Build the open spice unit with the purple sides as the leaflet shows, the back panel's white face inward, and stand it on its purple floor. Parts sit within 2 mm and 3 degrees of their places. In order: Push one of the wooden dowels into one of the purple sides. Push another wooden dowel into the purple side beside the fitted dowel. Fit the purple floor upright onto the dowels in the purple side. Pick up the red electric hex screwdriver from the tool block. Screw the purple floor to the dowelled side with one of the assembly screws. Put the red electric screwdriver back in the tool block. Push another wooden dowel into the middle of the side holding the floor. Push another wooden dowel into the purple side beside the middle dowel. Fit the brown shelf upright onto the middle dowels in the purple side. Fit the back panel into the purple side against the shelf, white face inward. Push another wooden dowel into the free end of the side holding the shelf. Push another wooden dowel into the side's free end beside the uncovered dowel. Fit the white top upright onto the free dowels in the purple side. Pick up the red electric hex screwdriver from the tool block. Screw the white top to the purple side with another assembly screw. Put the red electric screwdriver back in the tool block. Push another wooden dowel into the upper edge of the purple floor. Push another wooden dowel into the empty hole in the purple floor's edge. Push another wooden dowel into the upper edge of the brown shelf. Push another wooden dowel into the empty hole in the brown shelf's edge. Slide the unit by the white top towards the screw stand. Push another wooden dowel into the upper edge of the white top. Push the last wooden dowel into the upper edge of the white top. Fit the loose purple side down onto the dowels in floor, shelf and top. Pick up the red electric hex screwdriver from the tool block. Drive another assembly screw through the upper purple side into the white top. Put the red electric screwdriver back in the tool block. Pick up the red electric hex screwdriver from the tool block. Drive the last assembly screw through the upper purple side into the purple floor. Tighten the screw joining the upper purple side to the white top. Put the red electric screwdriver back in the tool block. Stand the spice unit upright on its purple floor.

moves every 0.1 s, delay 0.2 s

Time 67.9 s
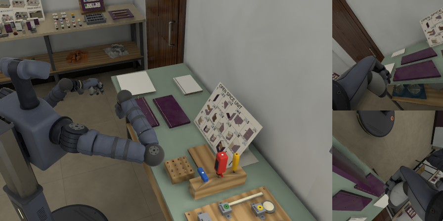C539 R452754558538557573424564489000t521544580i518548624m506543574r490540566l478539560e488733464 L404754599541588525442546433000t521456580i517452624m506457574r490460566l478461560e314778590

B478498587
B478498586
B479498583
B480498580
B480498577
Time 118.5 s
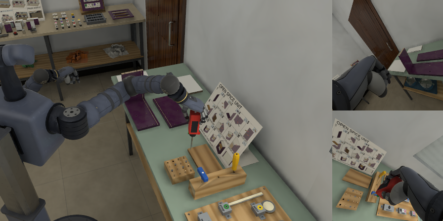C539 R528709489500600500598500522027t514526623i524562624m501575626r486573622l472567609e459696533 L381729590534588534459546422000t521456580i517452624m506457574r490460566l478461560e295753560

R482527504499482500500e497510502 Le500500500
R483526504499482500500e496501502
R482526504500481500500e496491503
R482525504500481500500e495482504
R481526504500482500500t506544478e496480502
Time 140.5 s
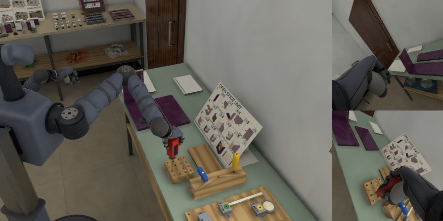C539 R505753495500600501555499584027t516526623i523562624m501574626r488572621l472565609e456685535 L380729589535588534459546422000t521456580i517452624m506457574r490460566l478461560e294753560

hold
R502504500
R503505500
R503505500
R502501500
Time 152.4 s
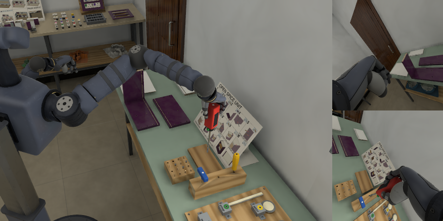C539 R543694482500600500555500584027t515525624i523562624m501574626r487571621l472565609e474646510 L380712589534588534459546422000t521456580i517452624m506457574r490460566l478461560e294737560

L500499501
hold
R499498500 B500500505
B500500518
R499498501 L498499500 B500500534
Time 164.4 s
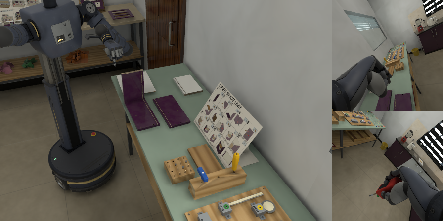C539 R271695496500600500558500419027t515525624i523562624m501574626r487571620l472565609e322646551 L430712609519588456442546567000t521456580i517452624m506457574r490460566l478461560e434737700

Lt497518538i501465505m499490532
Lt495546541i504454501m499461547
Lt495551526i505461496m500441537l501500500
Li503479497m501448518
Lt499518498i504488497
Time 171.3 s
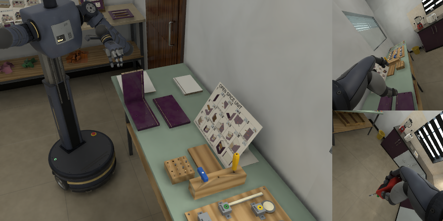C539 R256690501482598501548510413027t515525624i523562624m501574626r488571620l472565609e321647550 L431714609522589459444546569076t516496625i524405626m506405625r490460566l479461560e434736700

R469477514500509518500e502504499 L503505501503500497500t500491500i500511500m500512500
R472474514499508517500 L503504501503499497500i500511500m500512500
R475471513499508517500r501491498 L503504501504499497500t500498500i500505500m500505500
R477470513499508518500 L502504501504500498500t500498500i500505500m500505500
R480469512499507518500 L502504501503500498500t500497500
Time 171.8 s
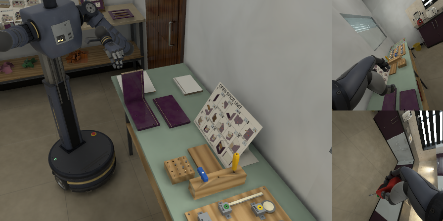C539 R238679508455589506530521407027t515525624i523562624m501574626r488571620l472565609e321650549 L432716609526589464445545571049t515484624i524421626m506421625r490460566l479461560e435735700

R484467512499507518500 L502504501503500497500t500501500m500501500r500500499
R487465511499507518500 L503503501503500497500t500499500i500502500m500501500l500500499
R490464511498506518500 L503503501503500497500t500499500i500501500r499500500l501500500
R494463511498505519500 L502504501503500497500t500498500r500500501
R497463510498505519500 L502504501503500497500i500499500
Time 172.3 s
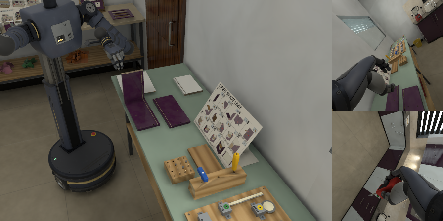C539 R226659515428568513507525404027t515526624i523562624m501574626r487572621l472565609e322654548 L433718610531590470448542574042t515483624i524426626m506425625r490460566l478461559e436734699

R501463508498505518500e510510500 L503504501503500497500
R504462508498505518500 L503505501504500498500
R508462508498505519500 L502504501504500498500
R511463508498504519500 L502504501503500497500
R515464506497503519500 L502504501503500497500
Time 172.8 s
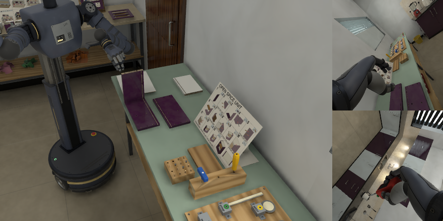C539 R225638520411541518490520403027t515526624i523562624m501574626r487572621l472565609e326659548 L435720610536590476450540577040t515481624i524425626m506426625r490460566l479461560e437733699

R518464506497503519500 L502504501503500497500
R522465505497502519500 L502503501503500497500
R525466504497502519500 L502504501503499497500
R529467503498502519500 L502504501503499498500
R532470503498501519500 L502504501503500498500
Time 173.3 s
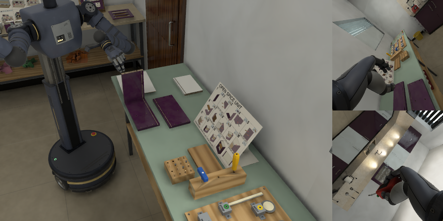C539 R234618523403510521480509402027t515526624i523562624m501574626r487571621l472565609e331668548 L436722611541589482452538579041t515481624i524425626m506426625r490460566l479461560e437732698

R535472502497500519500 L502504502503500497500
R538474501497500519500 L502504502503500497500
R541477501497500519500 L501504502503500497500
R543480501498500519500 L501504502503500497500
R545483500498499519500 L501504502504500497500
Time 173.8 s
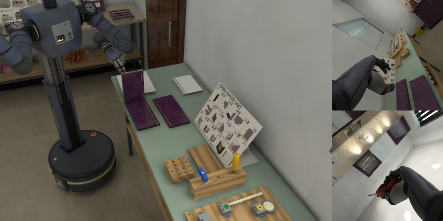C539 R253602523405477522478496403027t515526624i523562624m501574626r487571621l472565609e335680549 L437725611545588487453536581040t515481624i524425626m506426625r490460566l479461560e438732698

R547485500498498519500 L501505502504500497500
R550489499498498518500 L500504502503500498500
R551492500498498518500 L501504503503500498500
R552495500498497518500 L501504503503500497500
R552499500498496518500 L500504502503500497500
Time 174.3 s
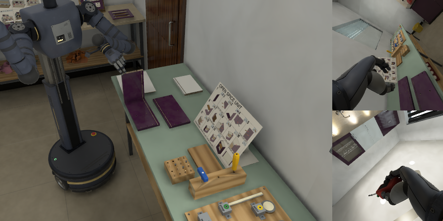C539 R279594523418447521484485402027t515526624i523562624m501574626r487571621l472565609e338694551 L437727612550586493455533583040t515481624i524425626m506426625r490460566l479461560e438731698

R552503499498496518500 L499504503503500497500
R551506499498496517500 L499504503503500497500
R550508500499496516500 L499504503503499497500
R550511501499496516500 L499504503504499497500
R550514502499496516500 L499504504504500498500
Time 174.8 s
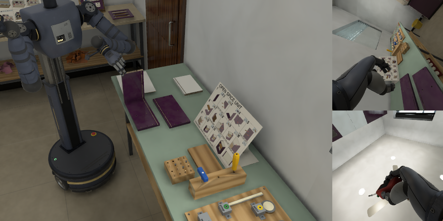C539 R308594523438424518498478402027t515526624i523562624m501574626r487571621l472565609e336709555 L437729614555584498457531585040t515481624i524425626m506426625r490460566l479461560e438731698

R548517502499496516500 L499504504503500498500
R547519502500495515500 L499504504503500497500
R546521502500495515500 L499504503503500497500
R546524503500495514500 L498504504503500497500e502497500
R545526504500495514500 L497504505503500497500
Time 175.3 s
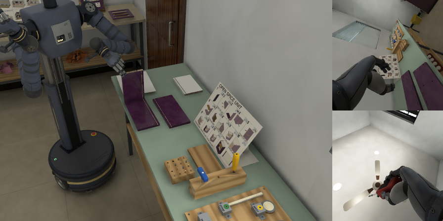C539 R336603523461409515513479403027t515526624i523562624m501574626r487571621l472565609e332722561 L437731616559581504458527586040t515481624i524425626m506426625r490460566l479461560e438731697

R543528505500494514500 L497504505503500497500
R541530506500494514500 L497505505503500497500
R539532506501494514500 L497505505504500497500
R537533506501495513500 L497504506504500498500
R536535507501495513500 L497504505503500498500
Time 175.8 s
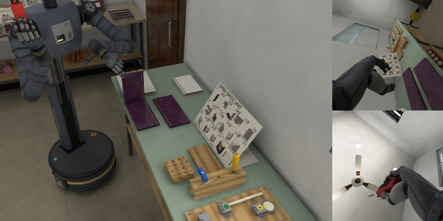C539 R360619525485402512528484405027t515526624i523562624m501574626r487571621l472565609e325732566 L436734618563577508459524588040t515481624i524425626m506426625r490460566l479461560e439730697

R536536508501494513500 L497504505503500497500
R534537509501493513500 L497504506503499497500
R532539510502494513500 L496504506503499497500
R529541511502494513500 L495504506503500497500
R527542512502494512500 L495504506504500497500
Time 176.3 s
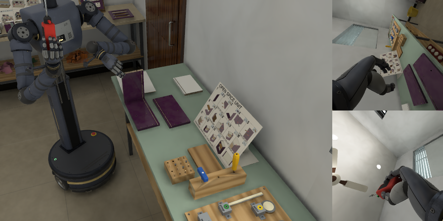C539 R381639529508401509541495409027t515526624i523562624m501574626r487571621l472565609e316740572 L435736621567573513459521589040t515481624i524425626m506426625r490460566l479461560e438731697

R526542512502494512500 L495504507504500498500
R525543513502493512500 L495504507503500498500
R523544514502493512500 L495505507503500497500
R521545515502494512500 L495505506503500497500e495506500
R519545516503494511500 L495504506503500497500e488513502
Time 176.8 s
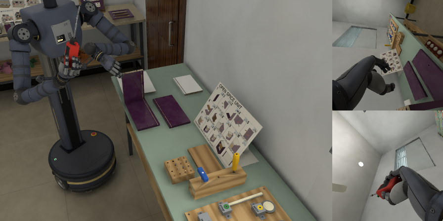C539 R395661535528404508551508414027t515526624i523562624m501574626r487572621l472565609e307745577 L432738624570569517460517590040t515481624i524425626m506426625r490460566l479461560e438732697

R516545517503493511500 L495504507503500497500e483518504
R514546518503493511500 L495504507504500497500e483517505
R512547518503493512500 L495504507504499497500e485514504
R511547519504493511500 L495504507503499497500e487512504
R510547520503494511500 L495505507503500497500e488512505
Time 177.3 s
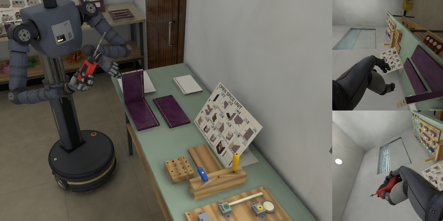C539 R406689545549413508558526423027t515526624i523562624m501574626r487572621l472565609e297747580 L430740628574564522461513591040t515481624i524425626m506426625r490460566l479461560e431738698

R508546521503494511500 L495504507503500497500e488511505
R505546522504493511500 L495504507503500497500e489509504
R502546523504493511500 L495504506503500497500e490508504
R500546523504493511500 L494505506504500497500e490508504
R498546524504493511500 L495504506503500497500e490507505
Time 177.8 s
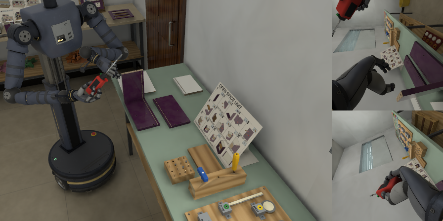C539 R410716556565425510560543432027t515526624i523562624m501574626r487572621l472565609e289748583 L427743632577558526461510592040t515481624i524425626m506426625r490460566l479461560e425744701

R498543523504494510500 L496504507503500498500e492506505
R499526515503496506500 L497502505e495504503
L499501502501500499500
hold
hold
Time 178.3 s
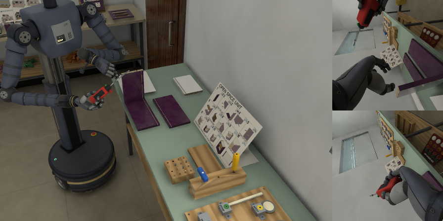C539 R410736566576436512558557441027t515526624i523562624m501574626r487572621l472565609e282747585 L425744634579554529462507592040t515481624i524425626m506426625r490460566l479461560e420748703

hold
hold
R499498501
hold
R500498501
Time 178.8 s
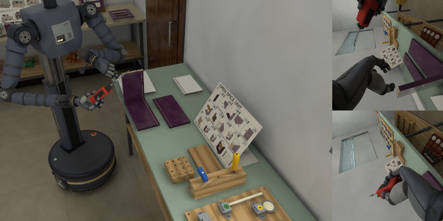C539 R410736566576436512558557441027t515526624i523562624m501574626r487572621l472565609e282747585 L425744634579554529462507592040t515481624i524425626m506426625r490460566l479461560e420748703

hold
hold
hold
R497518511502497504500 L497502503501500499500
R494537522504494508500 L495504506502500498500e493505504
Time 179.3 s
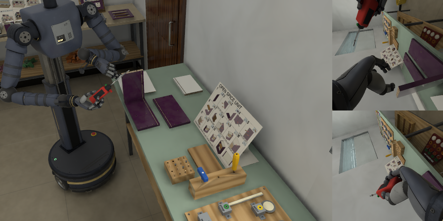C539 R410735566576436512558557441027t515526624i523562624m501574626r487572621l472565609e282747585 L425744634579554529462507592040t515481624i524425626m506426625r490460566l479461560e420748703

R490545528505493510500 L495505507503500497500e490506506
R488542528505493511500 L495504507503500497500e491505506
R486542529505493511500 L495504507504500497500e492504505
R485541529505493510500 L495505507504499497500e492505505
R484540529505493510500 L497504506503499498500e492505506
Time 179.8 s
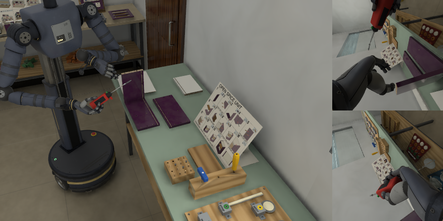C539 R406753577583446516554568450027t515526624i523562624m501574626r487572621l472565609e277746586 L424746637581549531462505592040t515481624i524425626m506426625r490460566l479461560e417750705

R483540529505493511500 L498504505502500498500e493505507
R481538531506493511500 L501504505e494504509
R478537532506493511500 L503504505501500499500e494504510
R476534531506493510500 L504503504501500499500e494503509
R475533531506493511500 L504503504e494503509
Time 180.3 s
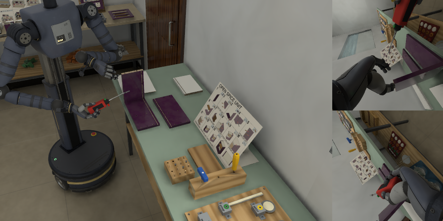C539 R397776593590462523544582464027t515526624i523562624m501574626r487572621l472565609e271744587 L422748640583545534462501592040t515481624i524425626m506426625r490460566l479461560e413752709

R474532531506493511500 L504504504501500499500e494502509
R472532532507493511500 L504504504e494502509
R472531531507493511500 L503503504e494502509
R475529530506493510500 L503503503501500499500e494502508
R484518519504495506500 L502502502e496501505
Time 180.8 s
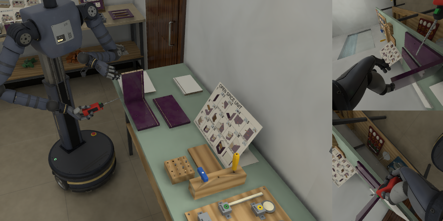C539 R382797612593479532528594481027t515526624i523562624m501574626r487572621l472565609e266741587 L425750642583543535462500592040t515481624i524425626m506426625r490460566l479461560e410754714

L501501501500500500500
hold
hold
hold
R500499501
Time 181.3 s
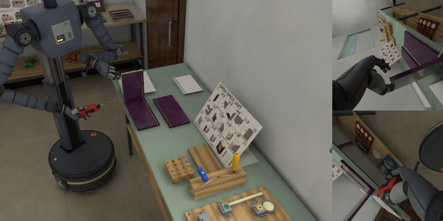C539 R376804618592485536521597486027t515526624i523562624m501574626r487572621l472565609e266740585 L426751643584542535461500592040t515481624i524425626m506426625r490460566l479461560e408754716

hold
hold
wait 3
R501500500
hold
hold
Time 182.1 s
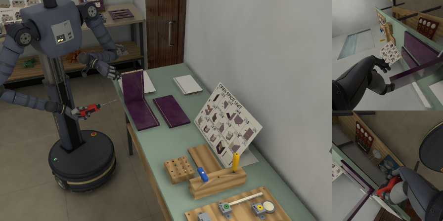C539 R376804618592485536521597486027t515526624i523562624m501574626r487572621l472565609e266740585 L426751643584542535461500592040t515481624i524425626m506426625r490460566l479461560e408754716

hold
Rt504544478i497483493l499499499 L507504503e497501510
L515508507e494501520
R500499501 L520510509e493501524
Rl501501501 L521510509e494500523
L520510509e500497520
